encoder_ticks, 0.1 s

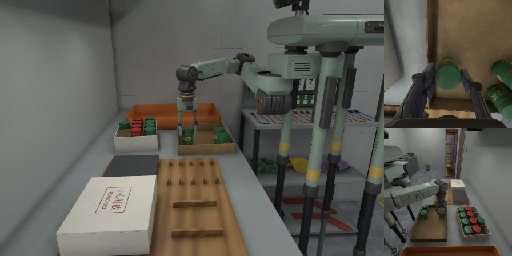R joints 89 107 -81 131 -71 86 -52, 552 -124 71, 0 0 -100, -100 -8 0, 49. Torso joints 584. Base. Camera 588 1024 440, -5 -95 -30, -100 5 -1
3064,3265,1128,3542,1237,3024,1456,49,584,0,0,2048

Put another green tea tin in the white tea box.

3064,3265,1128,3542,1237,3024,1456,42,584,0,0,2048
